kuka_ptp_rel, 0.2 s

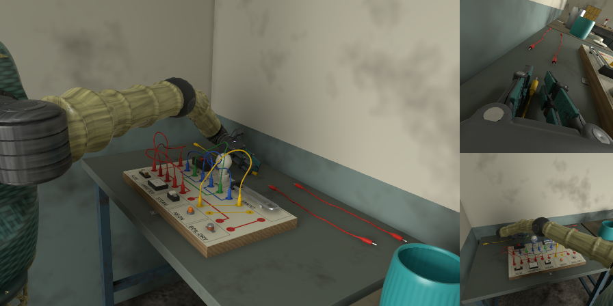R joints 93 -5 16 35 -73 -104 -49, 946 -270 30, -27 -89 -37, -96 29 0, 26. Torso joints 575. Base. Camera -362 -818 566, 85 42 -33, 46 -89 5

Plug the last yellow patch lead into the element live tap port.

PTP_REL {A1 0.19, A2 0.03, A3 -0.07, A4 0.23, A5 0.08, A6 0.04, A7 0.03}
